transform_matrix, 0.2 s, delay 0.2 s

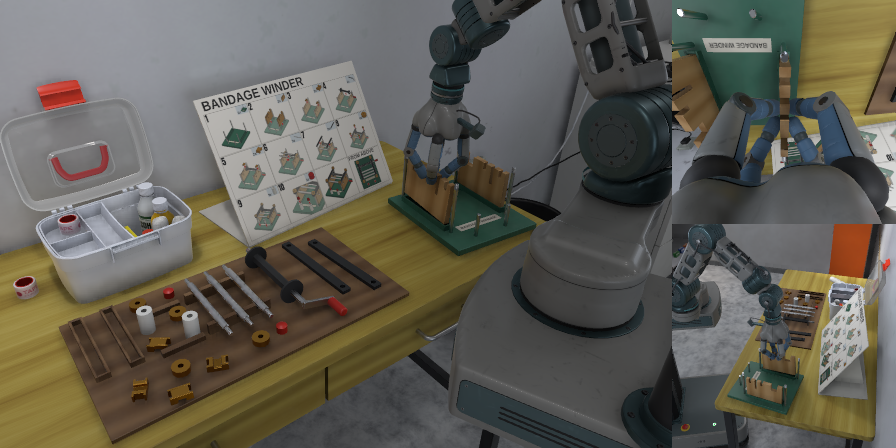R 393 -348 118, 8 -2 -100, 96 27 7, 15, tips 0 -16 156, 18 0 157, 0 18 157, -17 0 157. Base. Camera 32 637 624, 44 -73 -52, -86 -52 0
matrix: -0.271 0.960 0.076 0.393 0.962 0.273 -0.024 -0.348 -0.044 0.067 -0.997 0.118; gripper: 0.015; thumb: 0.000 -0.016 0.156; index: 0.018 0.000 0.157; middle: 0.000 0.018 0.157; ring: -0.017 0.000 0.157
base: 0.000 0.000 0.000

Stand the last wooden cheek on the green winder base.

matrix: -0.270 0.960 0.077 0.393 0.962 0.273 -0.024 -0.348 -0.044 0.068 -0.997 0.114; gripper: 0.001; thumb: 0.000 0.001 0.147; index: -0.009 0.000 0.140; middle: 0.000 -0.011 0.138; ring: 0.011 0.000 0.140
